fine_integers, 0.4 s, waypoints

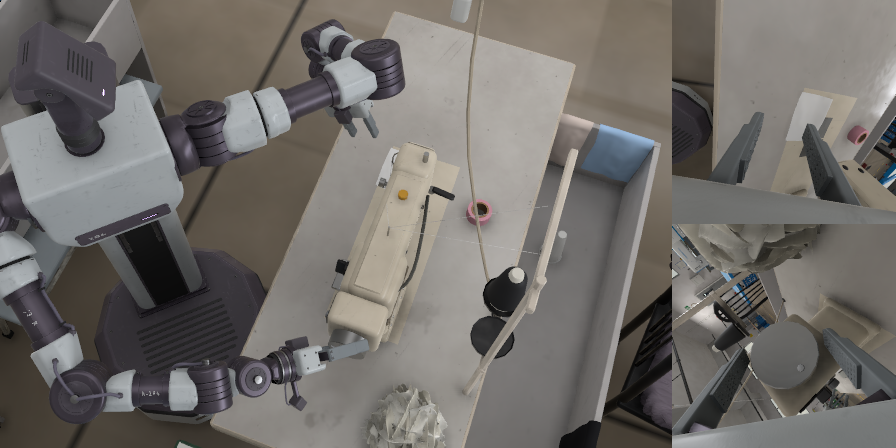R 475 319 943, 1 92 -40, -38 -37 -85, 100. L -36 604 840, 30 30 -91, 64 64 42, 51. Camera 870 98 2419, -40 19 -90, 41 91 1
47468,31920,94312,-19554,3873,2392,10044,-3576,60360,83955,11103,26986,5999,5116

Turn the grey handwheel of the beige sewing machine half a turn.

47285,32041,94252,-22127,6258,4847,10044,-3595,60330,83984,11103,26989,5994,5116
